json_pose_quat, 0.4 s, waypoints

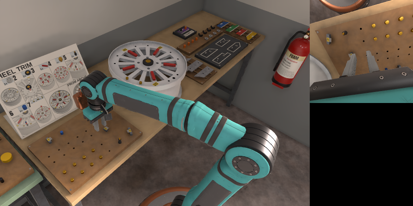R 494 116 115, 0 -1 -100, -10 99 -1, 28. Base. Camera -105 459 919, 48 -53 -70, -69 -72 8
{"arm": {"position": [0.494, 0.116, 0.115], "rotation": [0.002, -0.050, 0.999, -0.007], "gripper": 0.028}, "base": [0.000, 0.000, 0.000]}

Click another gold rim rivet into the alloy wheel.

{"arm": {"position": [0.479, 0.174, 0.046], "rotation": [0.001, -0.050, 0.999, -0.001]}}
